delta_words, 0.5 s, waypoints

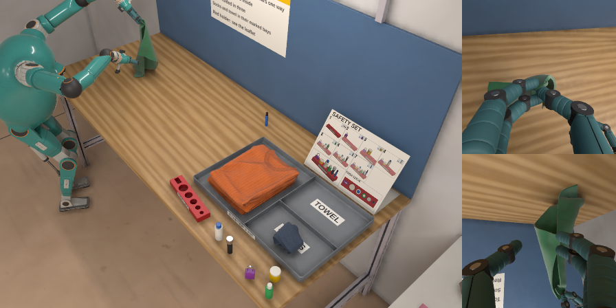R -552 1256 2132, 37 57 73, -89 -1 46, 49, tips 0 -34 146, 12 32 147, -12 32 147. L -527 1113 2329, 54 84 7, 39 -18 -90, 0, tips 0 5 143, 12 -8 146, -12 0 143. Base. Camera 1488, -1 68 74, 100 1 0

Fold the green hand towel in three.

R left 1 away 5 tipaway 1 cw 1t500500500i500500500m500500500 L right 0 tipaway 0t500484491i500516493m500507497 B500500500
